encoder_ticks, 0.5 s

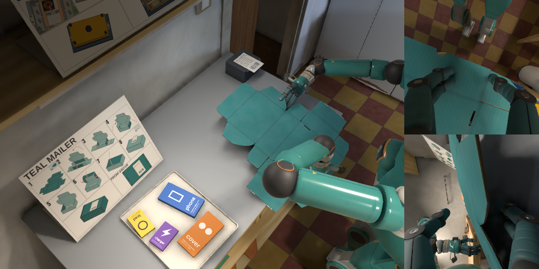R joints 66 48 -56 60 -27 60 -99, 593 -90 906, 8 97 -24, 3 -24 -97, 79, tips 0 -49 145, 12 48 146, -12 48 146. L joints 104 55 -102 130 -93 59 -157, 301 98 842, -13 -9 -99, -33 94 -4, 60, tips 0 39 145, 12 -38 147, -12 -38 147. Torso joints 456. Base. Camera 175 858 2008, 41 -45 -80, -75 -66 -1
2804,2592,1415,2736,1737,2727,918,79,0,-49,145,12,48,146,-12,48,146,3229,2677,890,3525,995,2717,261,60,0,39,145,12,-38,147,-12,-38,147,456,0,0,2048

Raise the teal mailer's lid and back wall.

2809,2569,1408,2754,1724,2688,934,80,0,-49,145,12,48,146,-12,48,146,3316,2652,894,3573,888,2777,392,61,0,40,145,12,-38,147,-12,-38,147,457,0,0,2048
